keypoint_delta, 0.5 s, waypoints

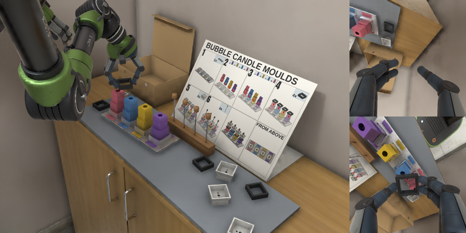R -144 502 986, 1 100 7, -98 2 -22, 41, tips 0 -29 145, 12 29 146, -12 29 146. L -376 417 1130, 33 85 41, -83 6 55, 39, tips 0 29 146, 12 -27 146, -12 -27 147. Base. Camera 678, 2 54 84, 100 -3 0

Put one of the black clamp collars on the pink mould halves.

R468535558470503501525499464t500509498i500492498m500493498 L500500500503500497496500502t500500500i500500500m500500500 B500500500
